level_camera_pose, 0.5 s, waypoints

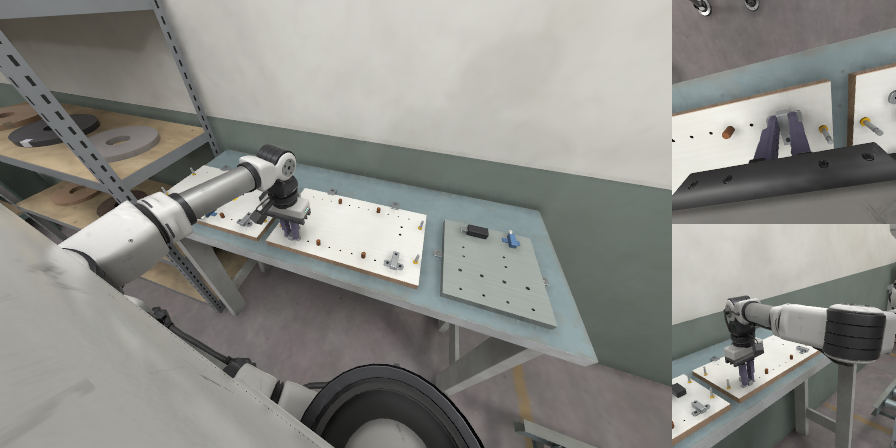R -124 476 429, 0 100 1, -94 0 33, 15. Base. Head 28 46. Camera 493, 0 72 70, 100 0 0
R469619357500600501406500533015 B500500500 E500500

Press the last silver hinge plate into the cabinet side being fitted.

R469619357500600500406500533041
